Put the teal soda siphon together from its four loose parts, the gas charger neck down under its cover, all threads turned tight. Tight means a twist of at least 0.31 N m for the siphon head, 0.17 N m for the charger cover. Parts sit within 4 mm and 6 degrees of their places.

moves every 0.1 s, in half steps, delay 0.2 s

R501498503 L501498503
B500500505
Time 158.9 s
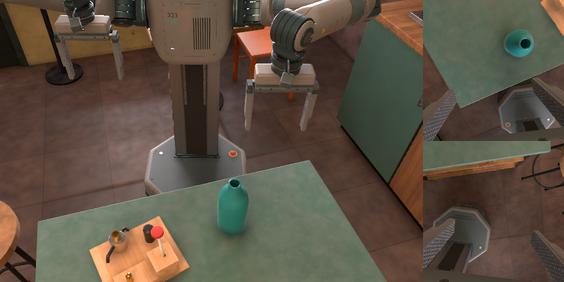C545 R420657468500600500400500499128e346605506 L543661423500600500400500499128e598606488

B500500517
B500500533
B500500548
B500500560
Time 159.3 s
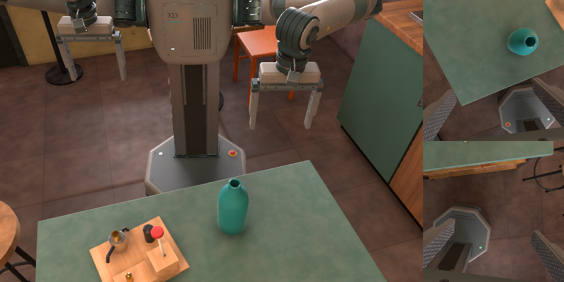C545 R426657465500600500400500494128e350605499 L551661426500600500400500493128e602606494

B500500566
B500500568
B500500566
B500500559
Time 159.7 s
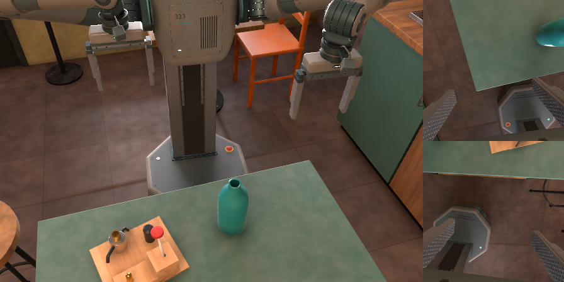C545 R453657456500600500404500472128e368605476 L584661445500600500404500472128e617606518

B500500548
B500500533
B500500517
hold
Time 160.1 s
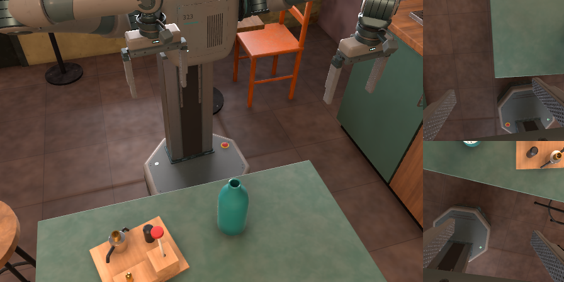C545 R469657454499600500408500461128e386605460 L600661459500600500408500460128e626606539

hold
hold
hold
hold
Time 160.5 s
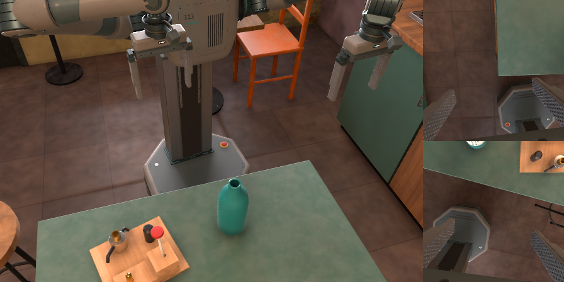C545 R470657453500600500408500460128e387605459 L601661459500600500408500460128e626606540

R501506484500500500460 L483512493490506500500
R500514461500500500460 L462528481478514500500
R500524432500500500460 L435548468468522500500
R500532411498500499466 L416560457463526501500
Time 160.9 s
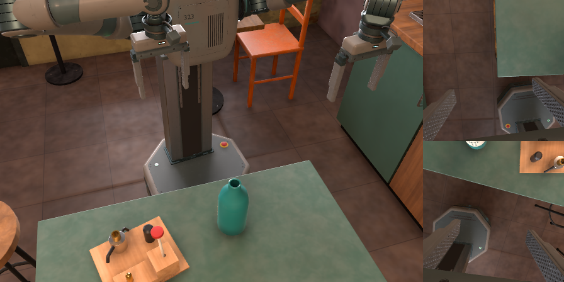C545 R470658451500600500408500460088e387606459 L599663458500600496407498462128e627607541

R502538397e516532477 L400568451460528502500e514538493
R501542389498500499500e519530476 L395574448457528502500e511540488
R502542387e524528475 L391574447457530502500e506544480
R501544385498500499500e528530473 L390576449457530502500e505550472
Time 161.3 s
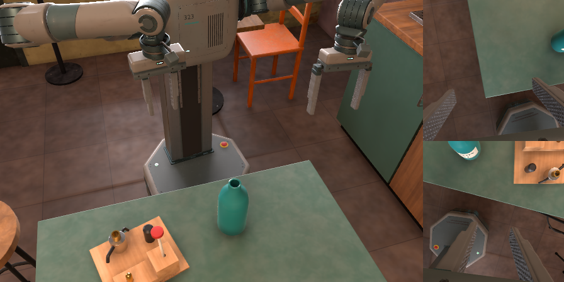C545 R470664435500600501408501460054e389611455 L584675450498597474403492478128e629613541

R501542385e534530472 L388576448457530502500e500556464
R502542383498500499500e539530471 L387576449457530502500e495562458
R502544383e545528470 L387576449457530502500e491570453
R502544383e551528472 L387576449456530504500e487580448
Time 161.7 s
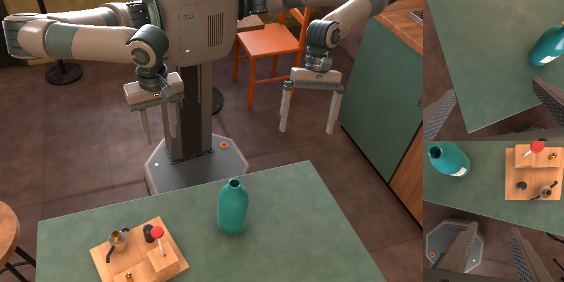C545 R470672415501600501408501460054e394616451 L566688441491588453401488497128e629621535

R502542383e556528471 L388578451456530504500
R503542386497500498500e562530470 L388580451456530504500
R503544386 L394582450457530502500
R503548389 L398584450457530502500
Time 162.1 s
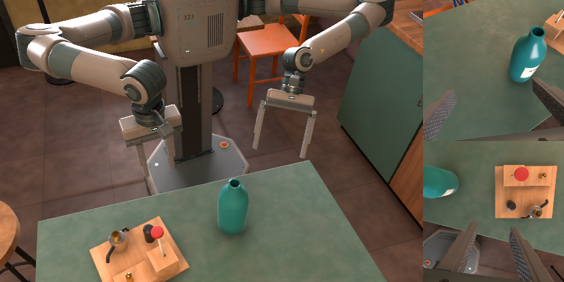C545 R471679395501600502408502460054e402621446 L547701432480574435402489517128e627635526

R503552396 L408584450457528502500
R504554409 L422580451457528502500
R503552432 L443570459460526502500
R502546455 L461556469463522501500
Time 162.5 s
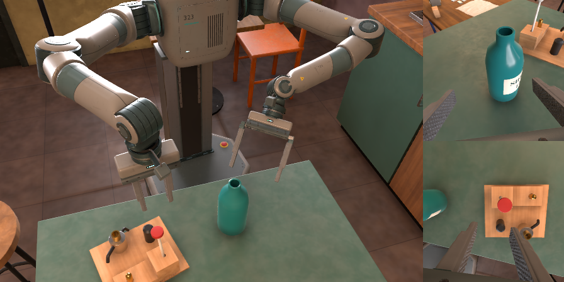C545 R471688377502600502408503460054e414627441 L531715423467557425407494536128e623659520

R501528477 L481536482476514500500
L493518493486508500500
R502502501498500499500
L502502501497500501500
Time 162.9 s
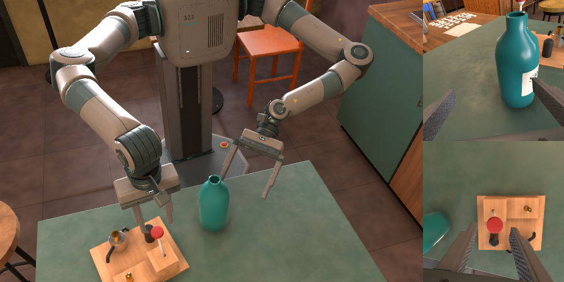C545 R471695371502600501408502460054e418631439 L526722419459544420411500546128e621675521

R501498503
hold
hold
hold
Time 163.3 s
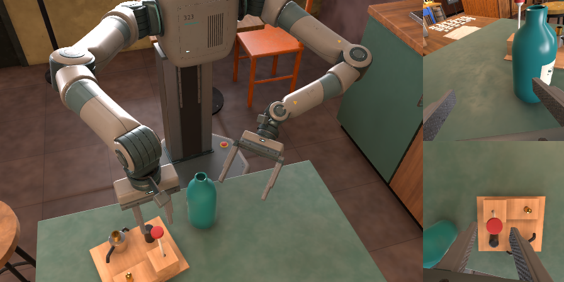C545 R471695371503600500408503460054e418631439 L526723419458543420411500546128e621677522

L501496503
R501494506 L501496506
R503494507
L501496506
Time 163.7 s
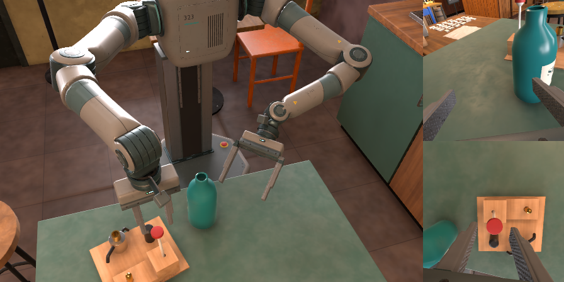C545 R471695371503600500408503460054e418631439 L526723419459543420411500546128e621677522

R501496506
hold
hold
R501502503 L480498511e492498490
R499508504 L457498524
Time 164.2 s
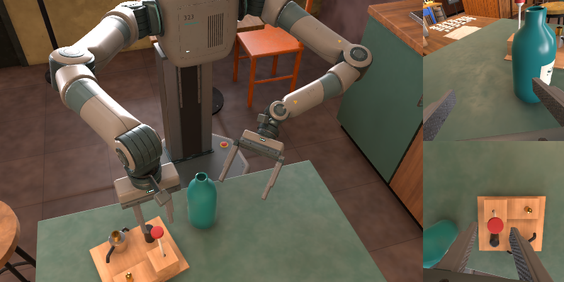C545 R471694371503600500408503460054e418631440 L526723419459543420411500546128e622676522

R499514504 L428498538
R498518503 L409500545
R498522503 L398508525
R498524503 L398516493e425534444
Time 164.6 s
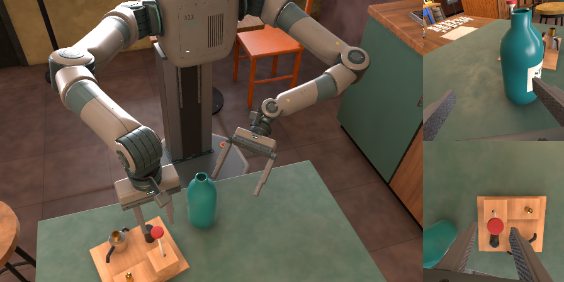C545 R471697371503600500408503460054e417632439 L516723424459543420411500546128e617679519

R498524503 L412530452
R497524501 L428538422
R499522502 L444540411
R498518503 L455534416
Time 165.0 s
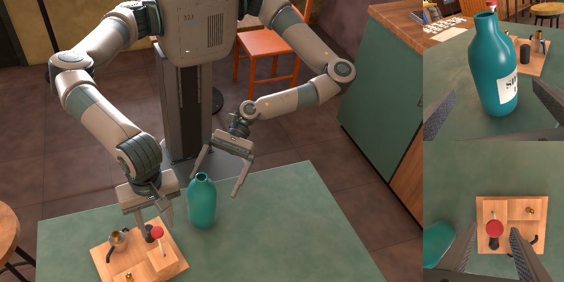C545 R471701371503600500408503460054e417634439 L500727419459543420411500546128e604685509

R499510504 L468526437e443504466
R499504504 L477516455e456500475
L490508476e474498485
Le487502494
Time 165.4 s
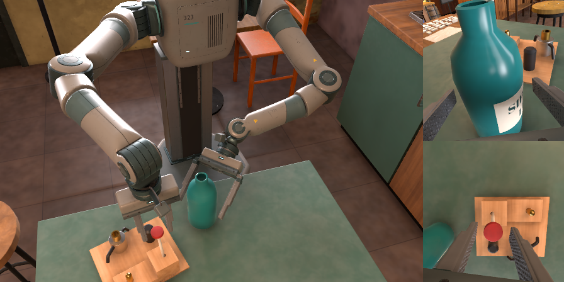C545 R470704371503600500408503460054e416635439 L494733407459543420411500546128e594687503

hold
R502498504498500499474 L502498501500500500460
L499496502500500500460
L499496502500500500468
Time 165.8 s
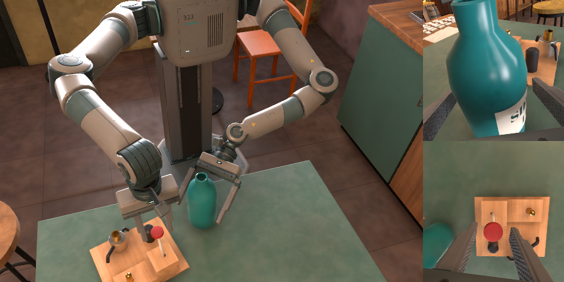C545 R471704371503600500408503460046e416635439 L493733405459543420411500546110e592687503

R501496503500500500500
hold
hold
hold
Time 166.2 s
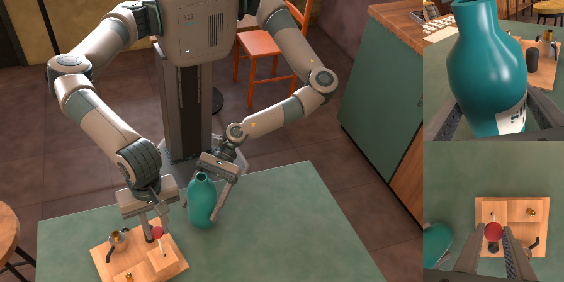C545 R471704371503600500408503460030e416635439 L493733405459543420411500546087e592687503

hold
R499476504
R498450503
R498416503
R498394503
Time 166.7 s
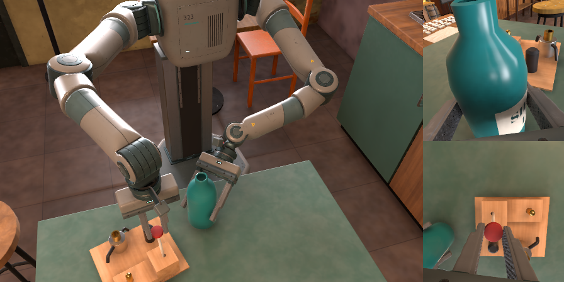C545 R470701371503600500408503460030e416634439 L493733405459543420411500546087e592687503

R500376507500498500500e530442509
R504368512500496500500e534436511
R510366524499494502500
R518370537499492502500
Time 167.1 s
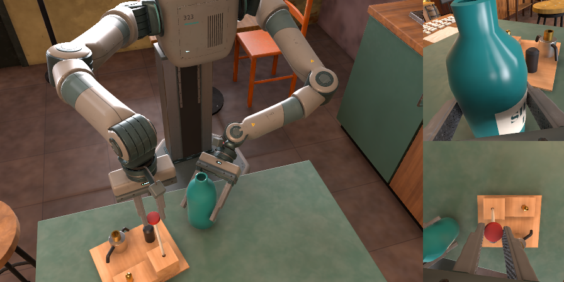C545 R470683371503600500409503459030e418625441 L493733405459543420411500546087e592687503

R531382555501492503500
R544394571501492503500
R552412587501492503500
R560428597501492503500
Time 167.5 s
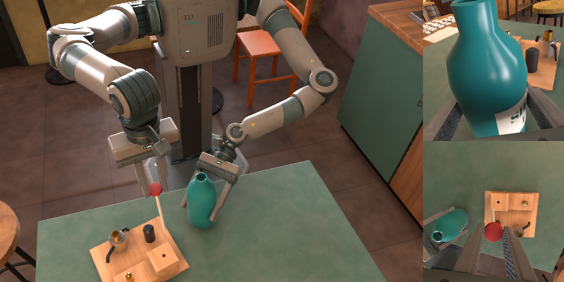C545 R476660380502600500411502454030e421614444 L493733405459543420411500546087e592687503

R565446607501490503500
R570460611500490500500e507466514
R568474609500492500500
R566484603502492501500
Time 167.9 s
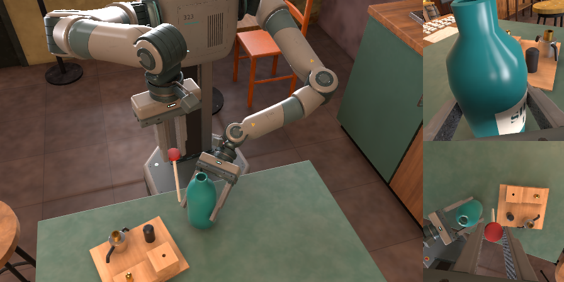C545 R485652395501600499413500450030e420608447 L493733405459543420411500546087e592687503

R557492587502492501500
R546498568502492501500
R528498544
hold
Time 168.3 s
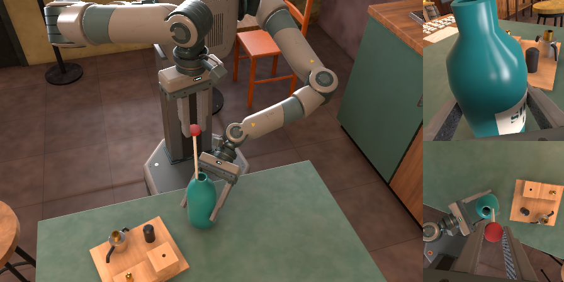C545 R495651410500600499416500446030e421604448 L493733405459543420411500546087e592687502

hold
hold
hold
hold
R501516503
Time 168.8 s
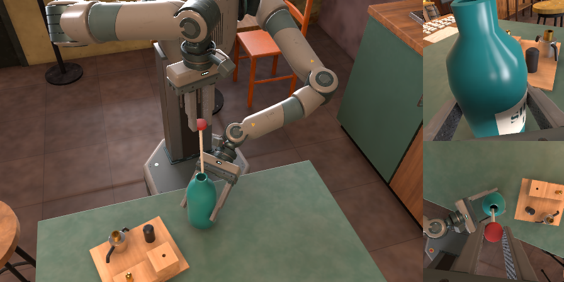C545 R496651412500600500416500445030e422604448 L493733405459543420411500546087e592687502

R502538501
R502570501501500503500
R502596501e494544481
R502618504e490552479
R501630503502500501500e491558477
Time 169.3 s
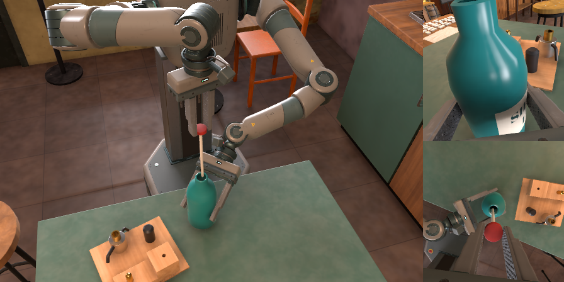C545 R496658412500600500416500446030e421609446 L493733405459543420411500546087e592687502

R499636504
R499634504502500501500
R501620506
R501600506
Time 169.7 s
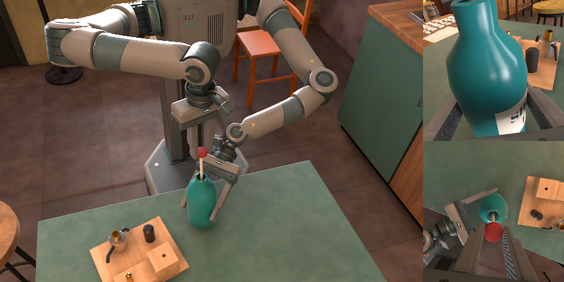C545 R496683412498600501416499446030e418618443 L493733405459543420411500546087e592687502

R502568504500500500500
R501542503
R501518503499500502500
hold
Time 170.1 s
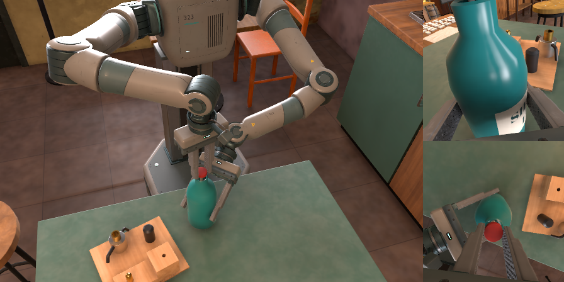C545 R496697412498600502416499445030e418626441 L493733405459543420411500546087e592687503

hold
hold
R501498503500500500516
hold
